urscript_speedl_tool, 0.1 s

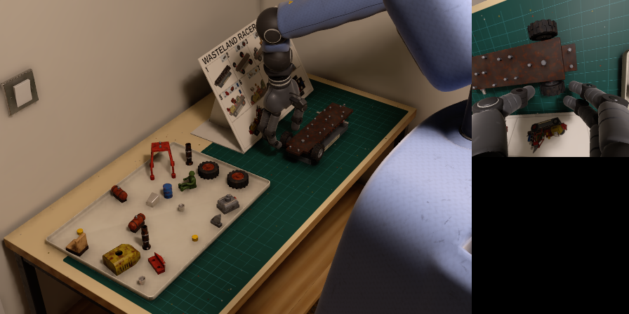R 128 1079 1579, 12 98 13, -74 17 -64, 58, tips 0 -40 176, 15 43 178, -15 36 177. Base. Camera 1151, -1 59 80, 100 1 0

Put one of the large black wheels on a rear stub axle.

speedl(in_tool([0.001, -0.006, -0.004, 0.00, 0.00, 0.00]), a=5)
rq_move(157)
set_thumb([0.000, 0.000, 0.000])
set_index([0.000, 0.000, 0.000])
set_middle([0.000, 0.000, 0.000])
set_base([0.000, 0.000, 0.00])
